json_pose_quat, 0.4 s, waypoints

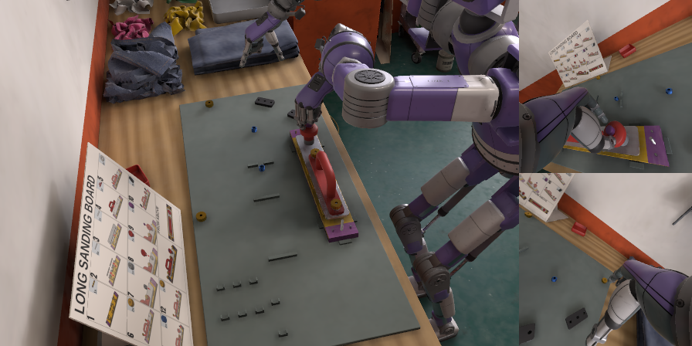R 501 -380 159, 0 0 -100, 100 0 0, 72, tips 15 -12 123, 15 105 124, 6 44 75, -10 40 66. L 427 -119 115, 0 0 -100, -87 -49 0, 16, tips 15 -25 124, 15 -69 126, 7 -43 74, -10 -40 66. Base. Camera 695 855 915, -9 -71 -70, -98 19 -7
{"right": {"position": [0.501, -0.380, 0.159], "rotation": [0.002, -0.709, -0.705, -0.001], "gripper": 0.072, "thumb": [0.015, -0.012, 0.123], "index": [0.015, 0.105, 0.124], "middle": [0.006, 0.044, 0.075], "ring": [-0.010, 0.040, 0.066]}, "left": {"position": [0.427, -0.119, 0.115], "rotation": [0.000, 0.864, -0.504, -0.001], "gripper": 0.016, "thumb": [0.015, -0.025, 0.124], "index": [0.015, -0.069, 0.126], "middle": [0.007, -0.043, 0.074], "ring": [-0.010, -0.040, 0.066]}, "base": [0.000, 0.000, 0.000]}

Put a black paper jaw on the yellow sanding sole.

{"right": {"position": [0.501, -0.375, 0.127], "rotation": [0.000, -0.830, -0.557, -0.001], "gripper": 0.053, "thumb": [0.015, 0.001, 0.124], "index": [0.015, 0.091, 0.125], "middle": [0.006, 0.044, 0.074]}, "left": {"position": [0.447, -0.081, 0.147], "rotation": [-0.002, 0.839, -0.544, -0.002], "thumb": [0.016, -0.024, 0.124], "middle": [0.007, -0.044, 0.074], "ring": [-0.010, -0.040, 0.065]}}
